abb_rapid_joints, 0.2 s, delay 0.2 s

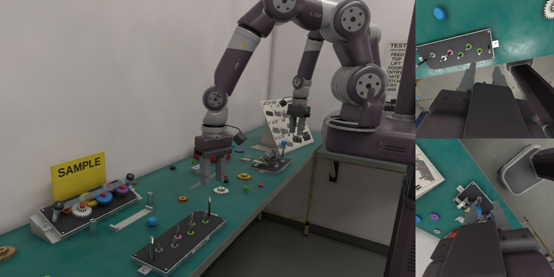R joints 24 16 34 116 1 14 93, 327 -305 163, 1 0 -100, -88 48 -1, 37. L joints 31 21 44 89 0 26 -54, 370 377 142, -1 -1 -100, -39 -92 1, 41. Torso joints 789. Base. Camera -14 1056 450, 50 -83 -24, -85 -52 4
T_ROB_R: MoveAbsJ [24.0,16.2,34.0,115.7,1.2,13.6,93.4], vmax, fine, tool0;
T_ROB_R: g_MoveTo 37.0;
T_ROB_L: MoveAbsJ [31.4,21.1,44.2,89.3,0.0,25.9,-54.1], vmax, fine, tool0;
T_ROB_L: g_MoveTo 40.7;
Set_torso [789.3];
Set_base [0.0,0.0,0.0];

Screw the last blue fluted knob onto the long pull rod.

T_ROB_R: MoveAbsJ [29.8,11.1,34.1,121.0,0.4,13.8,79.4], vmax, fine, tool0;
T_ROB_L: MoveAbsJ [32.5,46.1,32.6,63.2,0.0,38.1,-24.1], vmax, fine, tool0;
Set_base [-0.1,-0.1,0.0];
